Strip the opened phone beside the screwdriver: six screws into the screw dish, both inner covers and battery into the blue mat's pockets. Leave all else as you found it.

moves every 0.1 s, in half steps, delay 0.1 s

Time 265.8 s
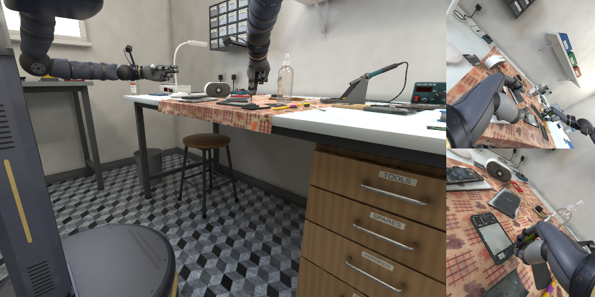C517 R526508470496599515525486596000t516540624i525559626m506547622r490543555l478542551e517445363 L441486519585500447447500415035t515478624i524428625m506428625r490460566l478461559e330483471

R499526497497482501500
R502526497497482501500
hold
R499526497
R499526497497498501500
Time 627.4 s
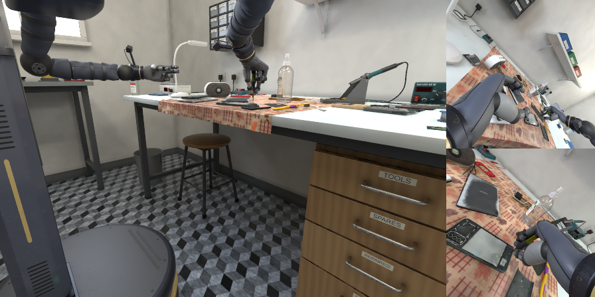C517 R527508473509599514562483577004t515538624i525557626m507556625r490543556l478542551e515449367 L442486520585500447447500415035t515478624i524428625m506428625r490460566l478461559e330483471

Ri497490496
Rt502513496m500496498
Rt502512496i498491497
R500502500
R498500499
Rt502511496i498491497
Rt502509497i498493497m500498499
R500502500t502507498i499494498m500499500
R500504500t502506498
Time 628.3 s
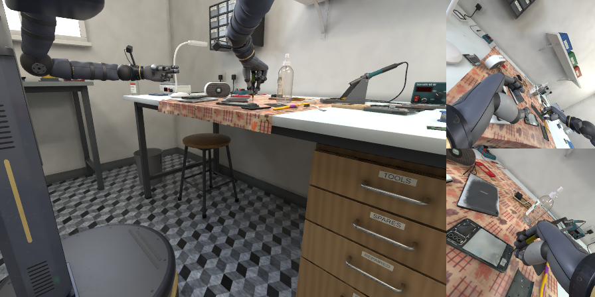C517 R527508473509599514562483577003t515538624i524557626m506555624r490543556l478542551e515449367 L442486520585500447447500415035t515478624i524428625m506428625r490460566l478461559e330483471

Rt502508498i499493498m500498499
Rt502509497i498492497m500497498
Rt502510497
Rm500497499
R500504500t502511496
Rt502512496i498491497m500496499
hold
Rt502511496
Ri498492497m500497498
Rt502510497
Rt502509497
Rt502511496
R498502499t502512496
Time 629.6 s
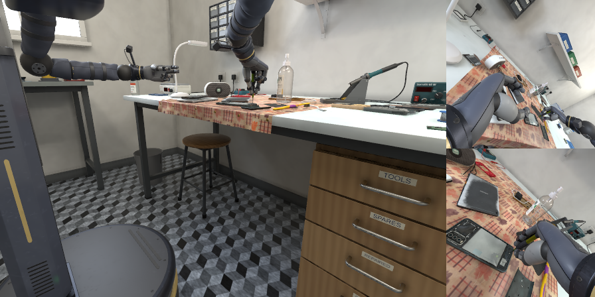C517 R527508473509599514562483577003t515538624i525557626m507555624r490543556l478542551e515450367 L442486520585500447447500415035t515478624i524428625m506428625r490460566l478461559e330483471

R498500499i498491497m499496498
Rt502513496m499495498
Ri497490497
R498502499t502509497i497492497m500497499
R500504500t502508497i498493497m500498499
Rt502507498i498493498
hold
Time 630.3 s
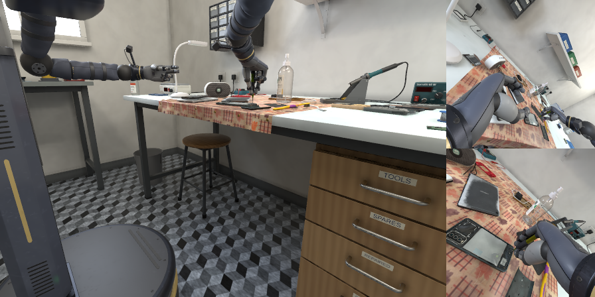C517 R527508473509599514562483577003t515538624i524558626m506555624r490543556l478542551e515450367 L442486520585500447447500415035t515478624i524428625m506428625r490460566l478461559e330483471

Rt502510497i498491497m500497499
hold
Rt502509497i499492497m500498499
Rt502508497
Rt501507498i498493498
